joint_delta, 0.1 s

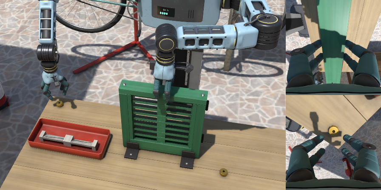R joints 79 100 -124 106 -103 46 -117, 266 -498 823, 0 0 -100, 62 -78 0, 42, tips 18 -29 131, 19 29 131, -19 28 131, -19 -29 131. L joints 97 20 -92 98 -83 89 78, 430 7 1081, 0 -1 -100, 100 0 0, 43, tips 18 29 130, 19 -30 131, -19 -30 131, -19 29 130. Torso joints 780. Base. Camera 1379 158 1987, -70 -17 -69, -22 98 -2

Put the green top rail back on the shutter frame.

Rt500499500i500501500m500500500r500500500 L500500500500499499499486t500490498i500518495m500518495r500483496 B500500500
